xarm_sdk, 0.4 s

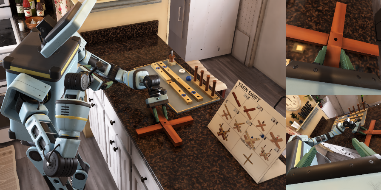R 282 -115 410, 18 90 -40, 86 -35 -39, 110. L 546 94 34, 34 -58 -74, -87 -50 -1, 40. Base. Camera 635 -1348 1209, -11 81 -58, 99 14 1
right.set_servo_cartesian([281.6, -114.7, 409.9, -136.4, -56.0, 29.6])
right.set_gripper_position(850)
left.set_servo_cartesian([546.1, 93.8, 33.8, -179.6, -42.6, -60.2])
left.set_gripper_position(306)
base.move(0.0, 0.0, 0.0)

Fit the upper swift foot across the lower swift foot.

right.set_servo_cartesian([281.4, -114.7, 410.0, -136.4, -56.1, 29.6])
left.set_servo_cartesian([545.5, 93.9, 24.9, -179.6, -42.7, -60.2])
left.set_gripper_position(230)
base.move(0.0, -0.1, 0.0)
